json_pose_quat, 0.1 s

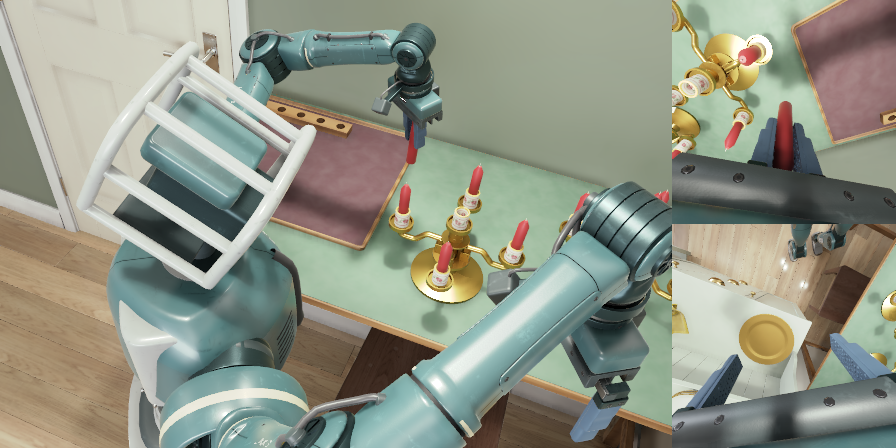R 372 -305 473, 0 0 -100, 0 100 0, 110. L 445 348 258, 16 6 -99, -31 95 0, 19. Base. Camera 58 -603 1040, 17 68 -71, 98 -20 4
{"right": {"position": [0.372, -0.305, 0.473], "rotation": [0.000, 0.000, 1.000, 0.000], "gripper": 0.110}, "left": {"position": [0.445, 0.348, 0.258], "rotation": [0.084, -0.155, 0.984, 0.015], "gripper": 0.019}, "base": [0.000, 0.000, 0.000]}

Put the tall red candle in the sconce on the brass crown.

{"left": {"position": [0.466, 0.298, 0.275], "rotation": [0.085, -0.145, 0.986, 0.012], "gripper": 0.014}}
